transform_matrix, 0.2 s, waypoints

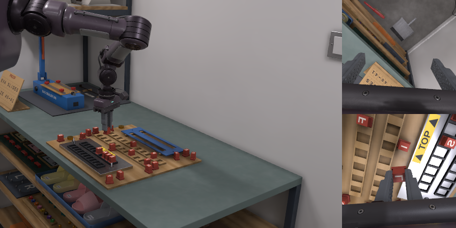R 321 -376 96, 1 -1 -100, -93 36 -1, 19. L 442 319 364, 0 0 -100, 0 100 0, 110. Base. Camera -1255 -801 683, 95 10 -31, 13 -99 5
right matrix: -0.364 -0.932 0.006 0.321 -0.932 0.364 -0.012 -0.376 0.009 -0.010 -1.000 0.096; gripper: 0.019
left matrix: -1.000 0.001 -0.001 0.442 0.001 1.000 0.001 0.319 0.001 0.001 -1.000 0.364; gripper: 0.110
base: 0.000 0.000 0.000

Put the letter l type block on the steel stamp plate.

right matrix: -0.572 -0.820 -0.002 0.263 -0.820 0.572 -0.003 -0.364 0.004 0.000 -1.000 0.095; gripper: 0.000
left matrix: -1.000 0.001 0.000 0.442 0.001 1.000 0.001 0.319 0.000 0.001 -1.000 0.364
